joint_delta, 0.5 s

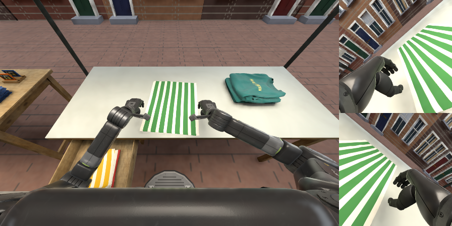R joints 32 48 -57 122 3 -70 67, 459 -183 910, 28 0 -96, 96 0 28, 44, tips 15 17 124, 21 76 125, 4 76 125, -12 77 122, -28 79 109. L joints 11 25 -24 120 4 -69 30, 470 170 911, 28 -2 -96, -95 8 -28, 44, tips 15 -17 124, 21 -76 125, 4 -77 126, -13 -76 122, -27 -79 109. Torso joints 364. Base. Head 0 54. Camera 66 0 1446, 58 0 -81, 0 -100 0

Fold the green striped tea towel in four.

R605413513313643498406501t500500500l500500500 L671429476286572461447501t500500500m500500500l500500500 E499500
